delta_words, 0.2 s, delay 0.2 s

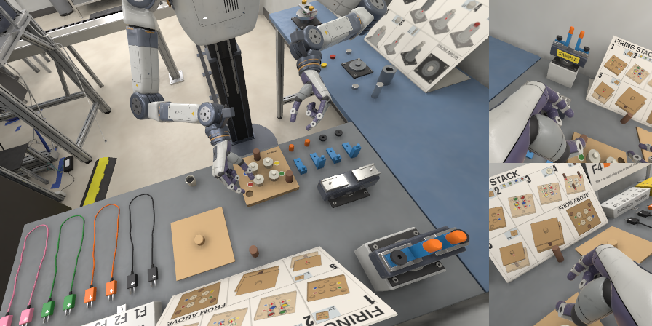R -72 568 293, 67 62 -42, -53 0 -85, 21, tips 15 22 124, 15 72 126, 6 43 74, -10 40 66, -21 40 59. L 97 470 421, -53 59 -61, -76 0 66, 21, tips 15 -22 124, 15 -72 126, 6 -43 74, -10 -40 66, -22 -39 59. Base. Camera 665, -11 84 53, 99 13 0

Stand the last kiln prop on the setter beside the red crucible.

R left 21 up 1 near 102 ccw 2t501500500i500500500m500500500r500500500l500500500 L right 0 open 1t500500500i500500500m500500500r500500500l500499500 B500500500
